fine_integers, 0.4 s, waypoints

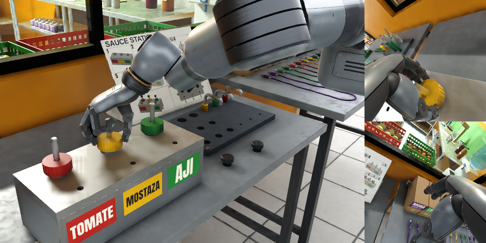R 432 -396 466, -1 0 -100, 90 -43 -1, 96, tips 17 -13 122, 29 106 123, 6 107 125, -18 107 121. L 479 402 156, 2 0 -100, -74 -67 -1, 50, tips 17 -14 124, 27 -81 125, 6 -80 125, -13 -40 66. Base. Camera -67 907 543, 51 -74 -43, -82 -58 3
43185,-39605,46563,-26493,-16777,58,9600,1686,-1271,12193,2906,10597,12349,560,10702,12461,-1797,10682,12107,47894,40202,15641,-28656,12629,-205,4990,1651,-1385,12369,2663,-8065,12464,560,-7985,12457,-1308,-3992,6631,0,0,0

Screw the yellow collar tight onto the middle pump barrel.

43191,-39602,46561,-26491,-16776,59,9600,1682,-1267,12195,2905,10594,12351,560,10697,12462,-1797,10676,12109,47924,40125,15585,-27849,14365,-204,3322,1755,-2911,12157,2556,-6986,12338,560,-7061,12292,-1313,-3995,6106,-7,6,2
